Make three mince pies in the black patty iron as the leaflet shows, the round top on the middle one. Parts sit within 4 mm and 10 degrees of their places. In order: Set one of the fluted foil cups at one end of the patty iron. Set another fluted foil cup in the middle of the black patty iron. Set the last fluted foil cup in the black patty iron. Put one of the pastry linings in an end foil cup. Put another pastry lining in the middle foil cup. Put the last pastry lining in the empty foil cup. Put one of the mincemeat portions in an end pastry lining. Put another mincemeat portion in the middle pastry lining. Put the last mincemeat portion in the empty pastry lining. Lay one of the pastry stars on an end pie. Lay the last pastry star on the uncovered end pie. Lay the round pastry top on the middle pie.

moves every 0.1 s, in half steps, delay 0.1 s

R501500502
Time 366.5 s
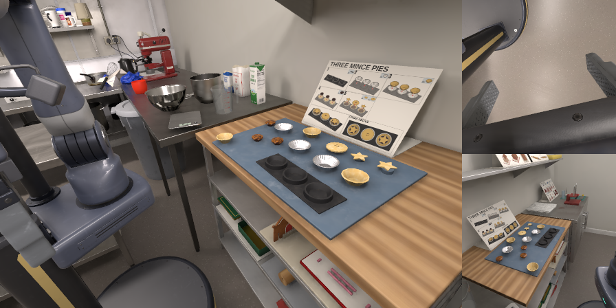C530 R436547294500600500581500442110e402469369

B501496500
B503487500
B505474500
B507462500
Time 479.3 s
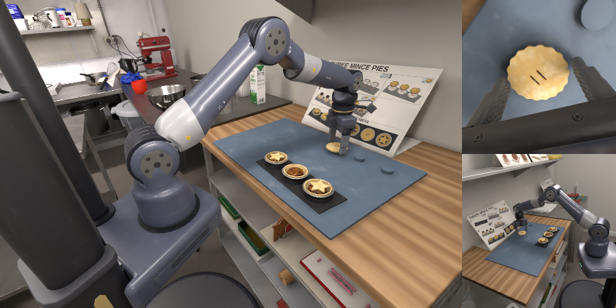C530 R588604427500600499502499400079e519509395

R499498498502500499497
R499498498502500499496
hold
R497498499500500500497
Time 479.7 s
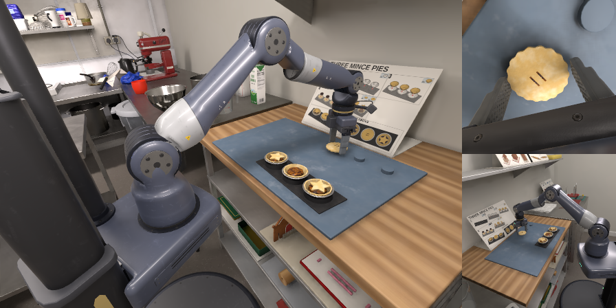C530 R588604427501600500502500400075e519509395

hold
R497498499500500500497
hold
hold
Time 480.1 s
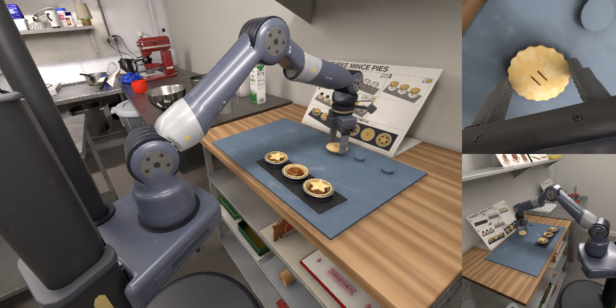C530 R588604427500600500502500400070e519509395

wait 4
R499498498500500500497
R499498498500500500496
R497498499500500500509
R498498501500500500497
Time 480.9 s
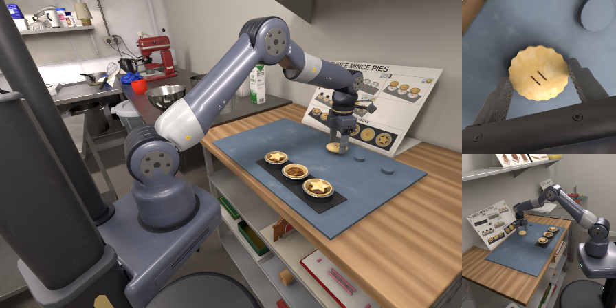C530 R588604427500600500502500400067e519509395

hold
R499498498
hold
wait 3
R497496499
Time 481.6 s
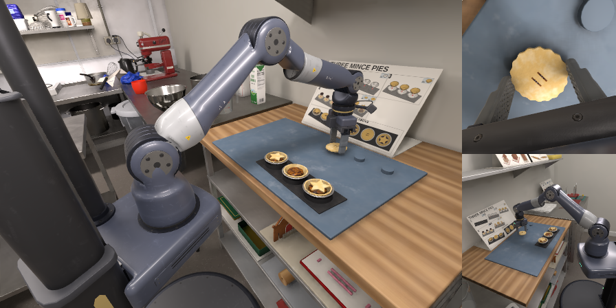C530 R588604427500600500502500400065e519509395

R497494499
R499492498
R499490498
R499488498
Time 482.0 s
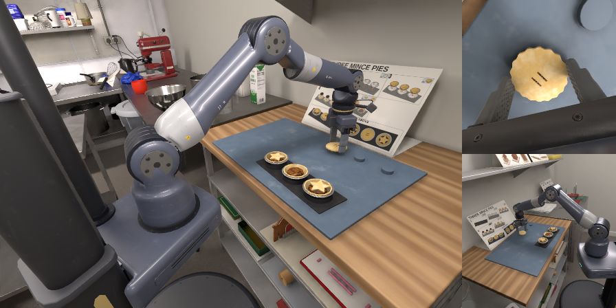C530 R588603427500600500502500400065e519509395

R498484501
R500478500500498500500
R499470498500486500500
R496464495500474500500
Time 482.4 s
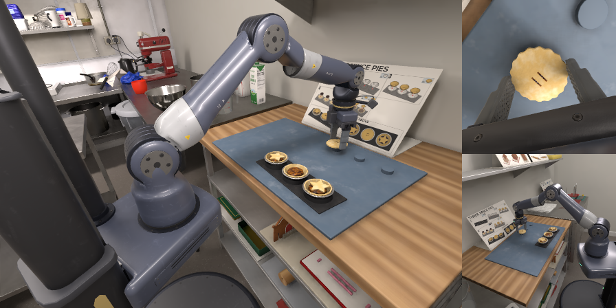C530 R588598427500600500507500400065e518507394

R487458491500468500500
R479458483500466500500
R466468474500464500500
R456486465501466502500
